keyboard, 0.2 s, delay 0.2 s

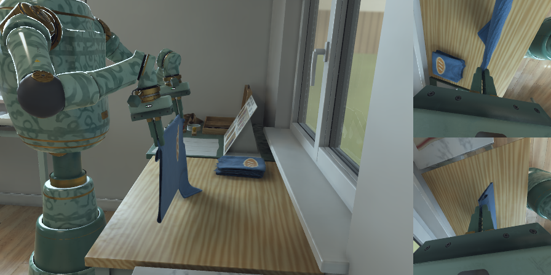R -123 269 941, 22 97 -2, -97 22 6, 4. L -95 270 1324, 21 98 -1, -98 21 5, 4. Base. Camera 551, 1 26 97, 100 -4 0

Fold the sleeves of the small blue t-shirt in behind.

R> a5 r13 w6 l1 x2 L> a5 r14 w7 l1 x4
